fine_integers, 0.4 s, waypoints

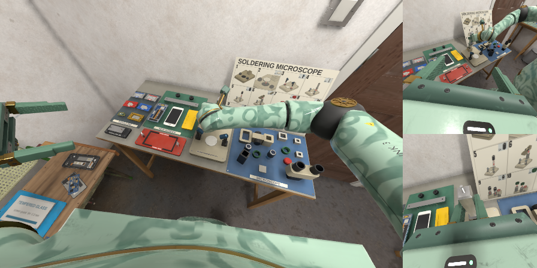R 595 -24 907, 83 -15 -53, -18 -98 0, 22. L 301 331 1097, 60 -70 -38, -78 -62 -10, 110. Base. Camera 150 8 1329, 56 6 -82, 11 -99 0
59478,-2402,90678,26702,-2382,14726,2158,30095,33063,109671,20494,-10761,14421,11000,0,0,0

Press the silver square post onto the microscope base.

59489,-2322,89695,26777,-2449,14731,0,30076,33070,109672,20494,-10764,14422,11000,1,-1,-2
